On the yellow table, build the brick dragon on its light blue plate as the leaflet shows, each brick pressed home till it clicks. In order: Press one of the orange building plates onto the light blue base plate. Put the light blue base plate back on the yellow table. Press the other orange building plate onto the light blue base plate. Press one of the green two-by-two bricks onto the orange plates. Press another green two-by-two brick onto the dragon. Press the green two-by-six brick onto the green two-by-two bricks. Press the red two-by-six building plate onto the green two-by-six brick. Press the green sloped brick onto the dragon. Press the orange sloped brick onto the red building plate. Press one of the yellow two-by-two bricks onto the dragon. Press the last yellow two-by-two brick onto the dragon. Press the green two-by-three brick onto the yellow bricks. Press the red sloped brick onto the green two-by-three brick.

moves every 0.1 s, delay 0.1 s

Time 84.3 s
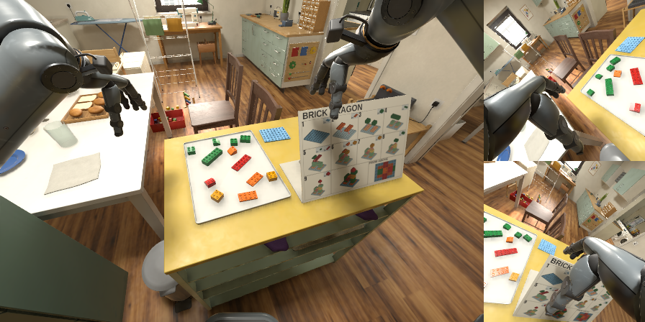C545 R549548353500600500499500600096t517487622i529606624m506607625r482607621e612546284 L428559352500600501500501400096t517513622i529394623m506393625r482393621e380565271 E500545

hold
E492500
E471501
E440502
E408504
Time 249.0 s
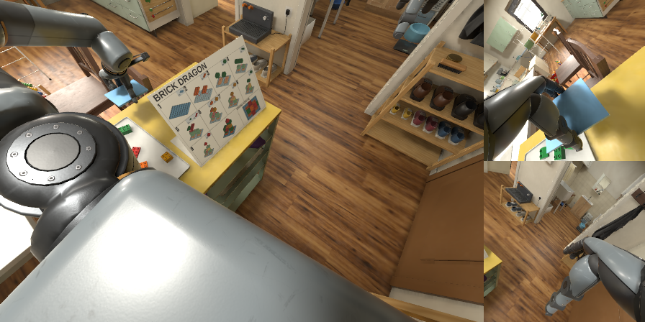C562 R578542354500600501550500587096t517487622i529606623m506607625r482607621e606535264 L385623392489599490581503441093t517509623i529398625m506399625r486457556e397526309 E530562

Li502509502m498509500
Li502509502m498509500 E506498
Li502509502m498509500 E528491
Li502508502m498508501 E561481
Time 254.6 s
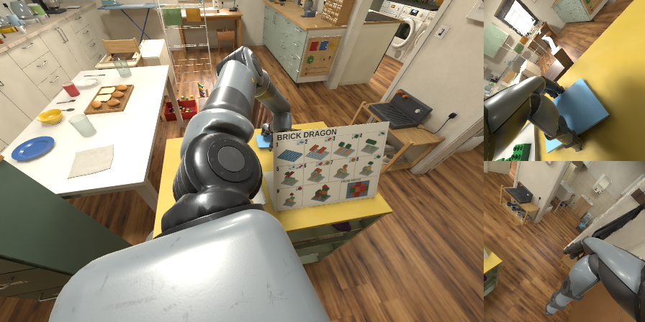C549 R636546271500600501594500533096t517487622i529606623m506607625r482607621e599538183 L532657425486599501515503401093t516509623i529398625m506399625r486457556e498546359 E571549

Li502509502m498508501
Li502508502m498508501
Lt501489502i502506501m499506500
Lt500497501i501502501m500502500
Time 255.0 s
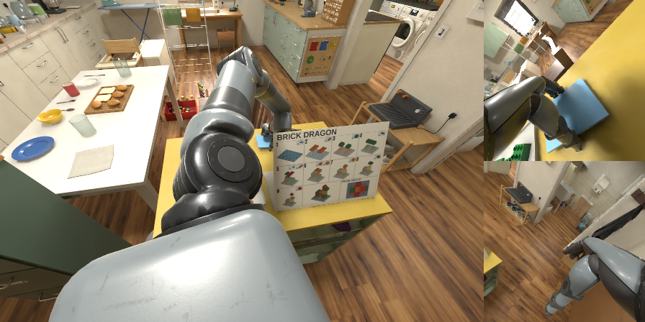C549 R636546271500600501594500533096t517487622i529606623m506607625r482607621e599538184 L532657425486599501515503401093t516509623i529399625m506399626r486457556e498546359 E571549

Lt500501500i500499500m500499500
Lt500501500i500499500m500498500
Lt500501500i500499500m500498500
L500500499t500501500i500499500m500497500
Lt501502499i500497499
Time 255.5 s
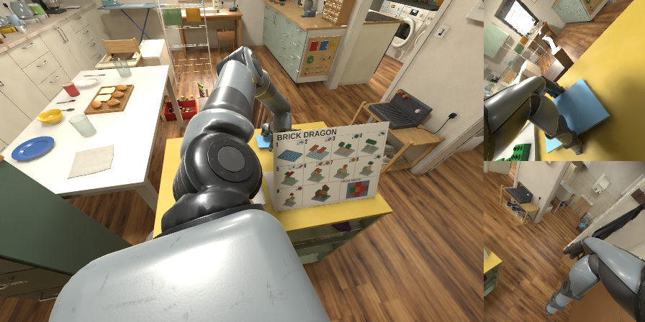C549 R636546271500600501594500533096t517487622i529606623m506607625r482607621e599538184 L532657425486599501515503401096t516512622i529396624m506397625r486457556e498546359 E571549

Lt501502499
hold
Lt500501500
L500499500m500499500r500501504
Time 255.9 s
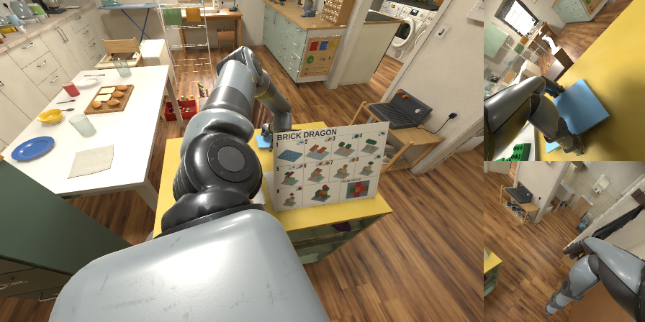C549 R636546271500600501594500533096t517487622i529606623m506607625r482607621e599538183 L532657425486599501515503401096t517514621i529394623m506395625r486457556e498546359 E571549

L500497500m500498499r500501505
L500494500t500499500r500500506
L500490500r500501506
L500487500
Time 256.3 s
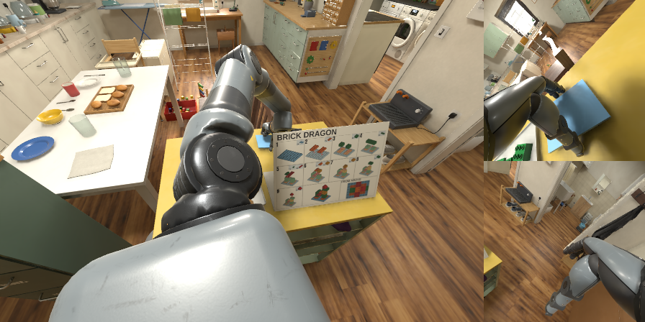C549 R636546271500600501594500533096t517487622i529606623m506607625r482607621e599538183 L532656425486599501515503401096t517514621i529393623m506394625r487458562e497545359 E571549

L500486500t500499501r500502504
L500486500r500501502
L500489500
L500493500
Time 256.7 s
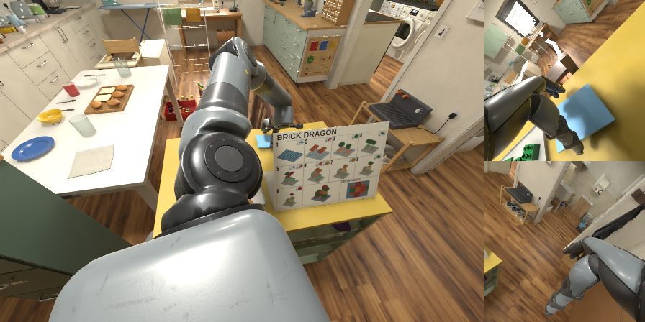C549 R636546271500600501594500533096t517487622i529606623m506607625r482607621e599538184 L532650425486599501515503401096t517513622i529393623m506393625r487460566e494541359 E571549

L500497500
hold
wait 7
Lm500508500
Li500501500m500530495
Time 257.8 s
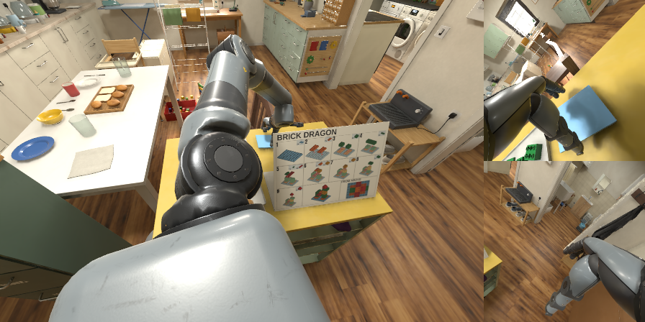C549 R636546271500600501594500533096t517487622i529606623m506607625r482607621e599538183 L532649425486599501515503401096t517513622i529393623m506394625r487460566e493540359 E571549

Lm500553475
Li500501500m500552455
Lm500531457
hold
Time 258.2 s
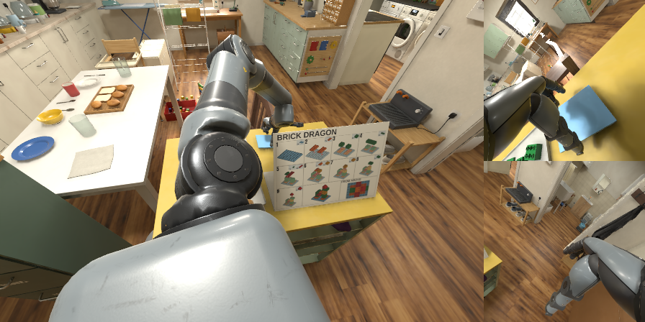C549 R636546271500600501594500533096t517487622i529606623m506607625r482607621e599538183 L532649425486599501515503401073t517513622i529395623m506452591r487460566e493540359 E571549

hold
hold
hold
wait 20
L495499499500499496500
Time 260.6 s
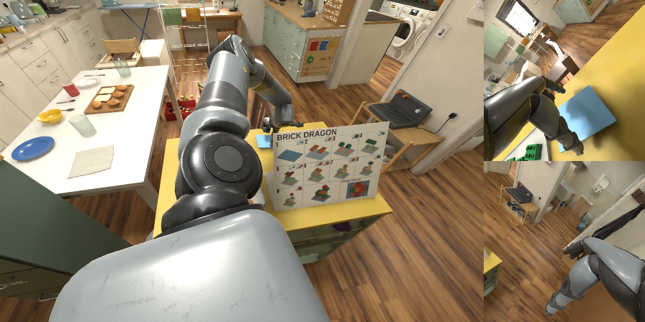C549 R636546271500600501594500533096t517487622i529606623m506607625r482607621e599538183 L532649425486599501515503401071t517513622i529395623m506456575r487460566e493540359 E571549

L491499498501498492500
L486499498501498489500
L484500497501498486500
L483502496501498484500
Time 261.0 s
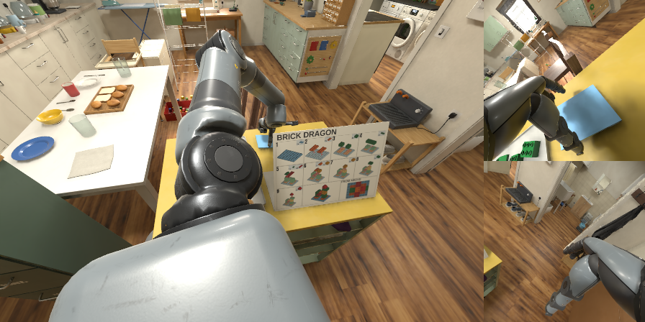C549 R636546271500600501594500533096t517487622i529606623m506607625r482607621e599538183 L528648425498600502517502402071t517513622i529395623m506456575r487460566e488538359 E571549

L483504496501498483500
L483505497502497484500
L485505497502497485500
L488506496501498487500
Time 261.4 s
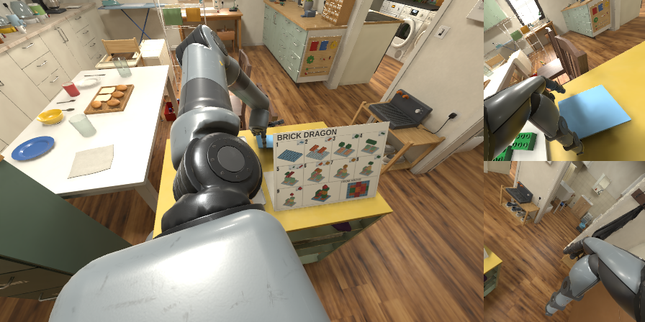C549 R636546271500600501594500533096t517487622i529606623m506607625r482607621e599538183 L522650423522597506521501402071t517513622i529395623m506456575r487460566e478536358 E571549

L491505497500499490500
L496502498500499495500
L498501499
L500500500
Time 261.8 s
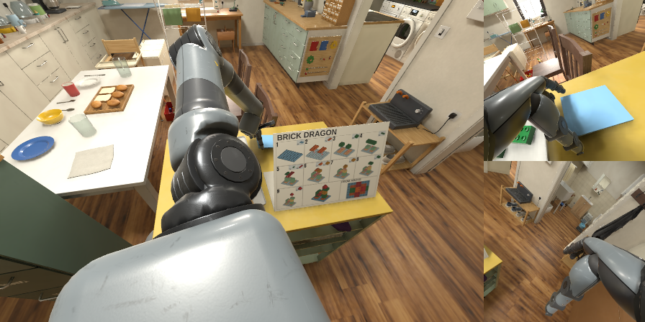C549 R636546271500600501594500533096t517487622i529606623m506607625r482607621e599538183 L520652422533594507523499403071t517513622i529395623m506456575r487460566e475536357 E571549

hold
hold
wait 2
L499501501501501500500
L498503502
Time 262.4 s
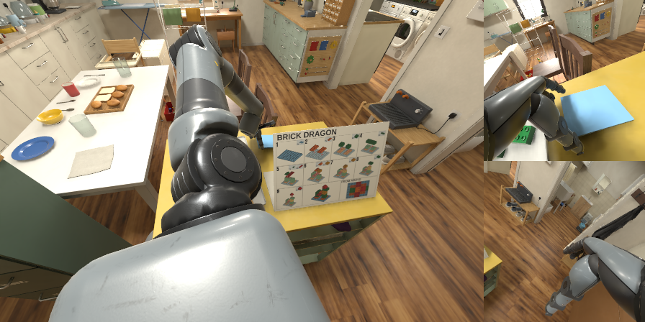C549 R636546271500600501594500533096t517487622i529606623m506607625r482607621e599538183 L520652423533594507523499403071t517513622i529395623m506456575r487460566e475536357 E571549

L499506501
L500507500
L500506500
L499505500
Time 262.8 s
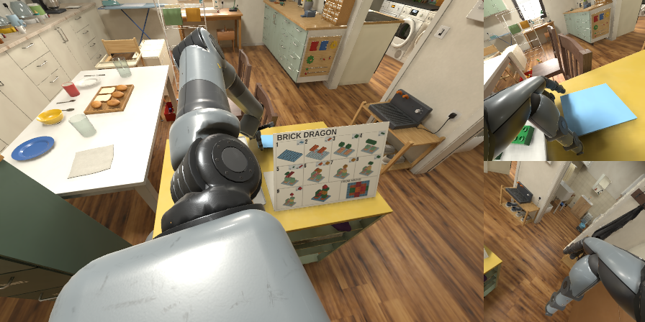C549 R636546271500600501594500533096t517487622i529606623m506607625r482607621e599538183 L519654423533594507522500402071t517513622i529395623m506456575r487460566e477537358 E571549

L500504499
L500502500
hold
hold
